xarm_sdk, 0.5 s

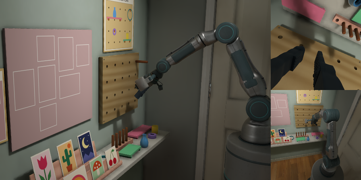R 673 192 280, 61 15 -77, -33 94 -8, 28. Base. Camera -457 1544 665, 64 -75 -19, -76 -65 2
arm.set_servo_cartesian([672.6, 192.0, 280.4, -174.2, 38.9, -156.9])
arm.set_gripper_position(261)
base.move(0.0, 0.0, 0.0)

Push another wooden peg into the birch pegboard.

arm.set_servo_cartesian([667.8, 248.4, 201.6, -176.3, 17.4, -154.1])
base.move(0.1, 0.0, 0.0)
